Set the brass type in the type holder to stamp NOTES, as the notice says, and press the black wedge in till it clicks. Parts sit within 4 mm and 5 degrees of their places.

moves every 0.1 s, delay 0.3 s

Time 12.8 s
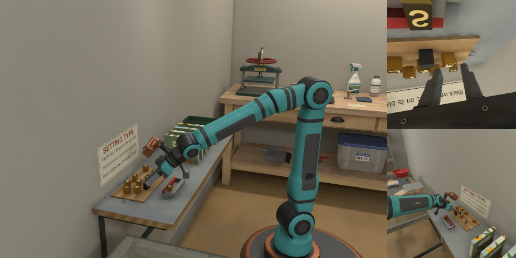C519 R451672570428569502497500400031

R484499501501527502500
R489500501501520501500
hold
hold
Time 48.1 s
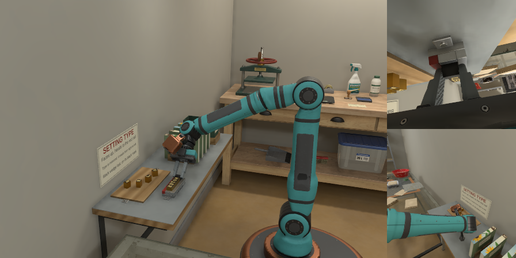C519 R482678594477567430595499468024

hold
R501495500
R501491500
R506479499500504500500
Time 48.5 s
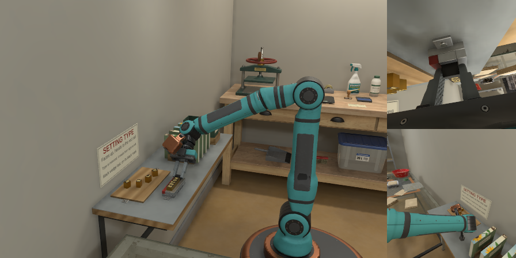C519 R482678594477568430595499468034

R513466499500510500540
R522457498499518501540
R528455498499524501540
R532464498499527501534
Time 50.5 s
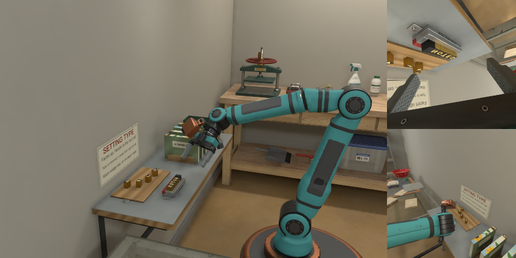C519 R497659593447567448570500429110

done
